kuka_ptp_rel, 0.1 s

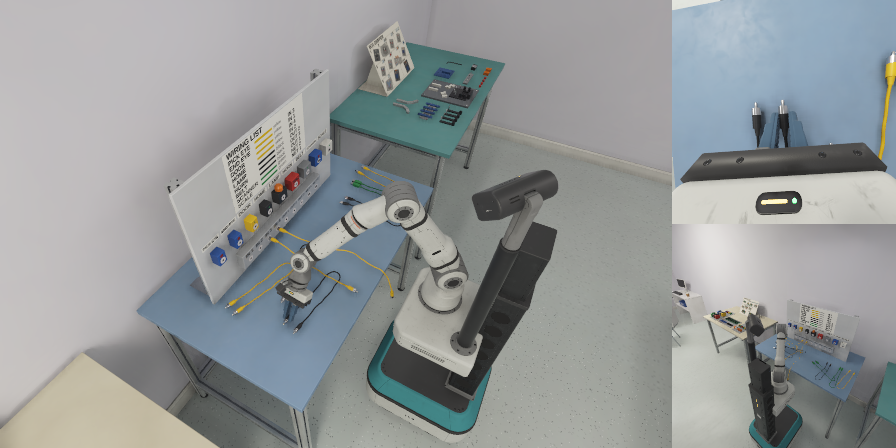R joints -35 26 108 41 34 -84, 480 389 32, 3 47 -88, 100 -7 0, 13. Torso joints 349. Base. Camera -20 948 1254, 34 -60 -72, -87 -49 0

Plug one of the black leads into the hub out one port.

PTP_REL {A1 1.42, A2 -1.83, A3 0.43, A4 -1.88, A5 0.21, A6 4.14}
GRIP(0.0)
